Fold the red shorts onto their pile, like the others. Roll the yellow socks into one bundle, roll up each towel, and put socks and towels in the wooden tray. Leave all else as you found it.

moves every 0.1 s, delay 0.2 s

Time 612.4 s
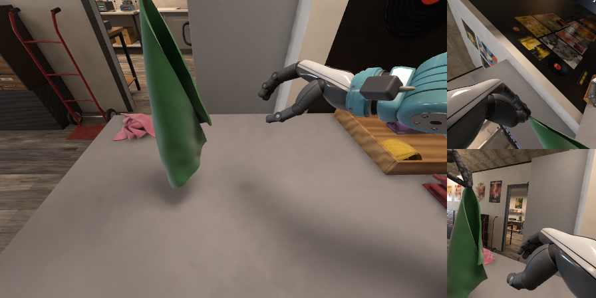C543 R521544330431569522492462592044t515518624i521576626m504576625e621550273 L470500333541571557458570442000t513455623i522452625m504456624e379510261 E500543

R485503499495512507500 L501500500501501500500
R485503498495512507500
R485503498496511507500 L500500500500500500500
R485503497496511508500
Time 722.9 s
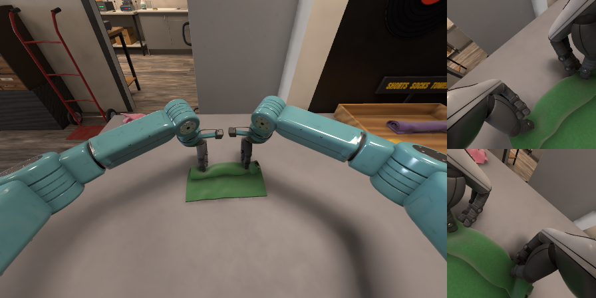C543 R518611354492595471496529596003t515530625i522548625m503548626e581560299 L483612352511595472503472404008t515474625i521451625m504450627e419565298 E500543

Li497519490
Lm500510494
Lt504468486i496520489m498511494
Lt504467486
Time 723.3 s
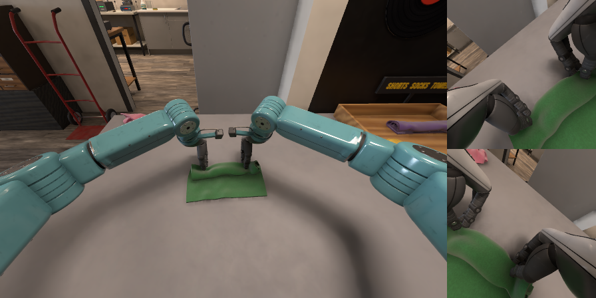C543 R518611354492595471496529596003t515530625i522548625m503548626e581560299 L483612352511595472503471404000t515467624i521454624m507451625e419565298 E500543

R501503500 L500502500
R501500500502500500500 L500498500501500501500m497512494
R501495500505501500500 L500494500503500501500
R501490500508501500500 L500489500507500501500e493494500
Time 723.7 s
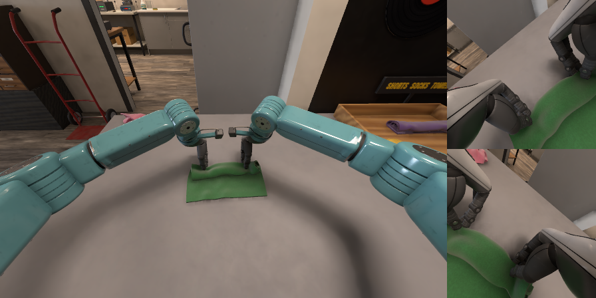C543 R518611354492595471496529596003t515530625i522548625m503548626e581560299 L483612352511595472503472404000t515467624i522454624m508451625e419565298 E500543

R501485500511501501500 L500484501510500500500t504467485m500512494e490493499
R500483500513502501500 L500482501512500500500
R500483500514502500500 L500482502514501500500
R500485499514501500500 L500484502515501501500
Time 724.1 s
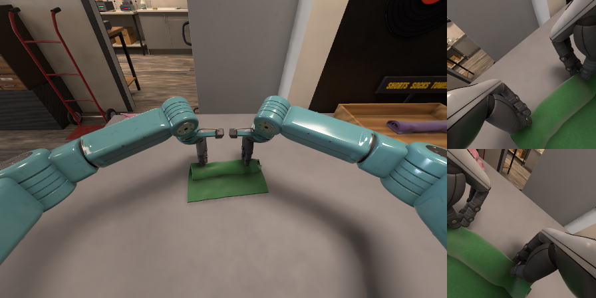C543 R518605355491599487498513599003t515530625i522548625m503548626e586559297 L483605353510598486503485401000t515466624i522453625m505454625e416563297 E500543

R501486499514501500500 L500486502515501501500
R500490499512501500500 L501490502512501500500
R500493500508500500500 L500494501508501500500
R499497500504500500500 L500497501
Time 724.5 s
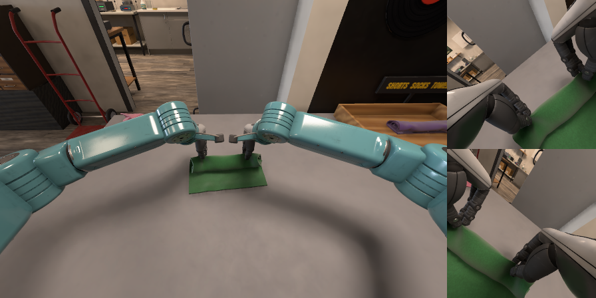C543 R518599355491599507499493600003t515531625i522548625m503549626e590559296 L483599354509599507502507400000t515466624i522453625m505454625e412562296 E500543

R500499500i496478488 L500499500
Re501497501
hold
hold
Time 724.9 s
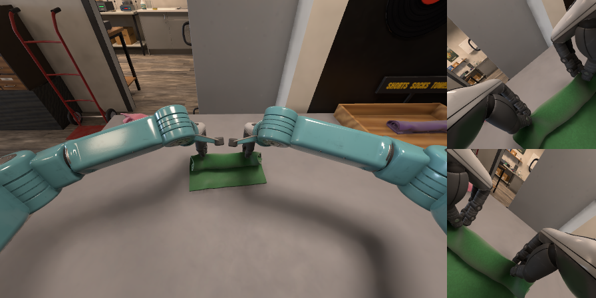C543 R518598355491599511499489599003t515531625i522548625m503549626e590559296 L483598354509599510501510400000t515466624i522453625m505454625e412562296 E500543

R501493501501500500500 L501493500502500500500
R502485501503500500500 L502485501503501500500
R502477500505500500500 L503477501505501500500e499488502
R503471501506500500500 L504471501506500500500e500485503
